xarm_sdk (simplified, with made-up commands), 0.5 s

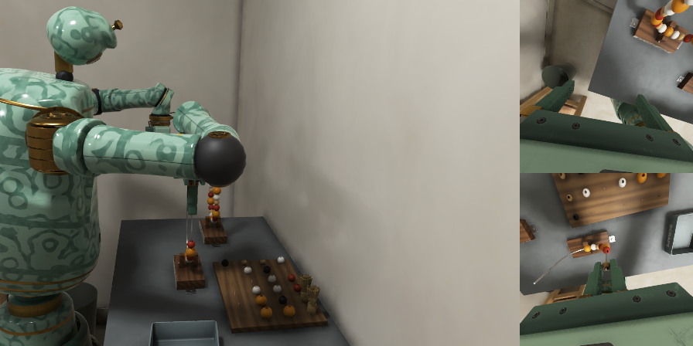R 363 -128 211, 0 0 -100, -13 -99 0, 15. L 360 333 215, 0 -1 -100, 1 -100 1, 110. Base. Camera 123 -1173 583, 35 90 -25, 94 -35 6
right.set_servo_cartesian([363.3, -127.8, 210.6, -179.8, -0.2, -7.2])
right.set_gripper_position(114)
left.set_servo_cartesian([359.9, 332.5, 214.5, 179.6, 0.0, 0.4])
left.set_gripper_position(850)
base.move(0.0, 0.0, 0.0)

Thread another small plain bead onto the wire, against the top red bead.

right.set_servo_cartesian([363.4, -127.8, 192.3, -179.8, -0.2, -7.0])
right.set_gripper_position(214)
left.set_servo_cartesian([359.9, 332.4, 214.6, 179.6, 0.0, 0.4])
base.move(0.0, 0.1, 0.0)
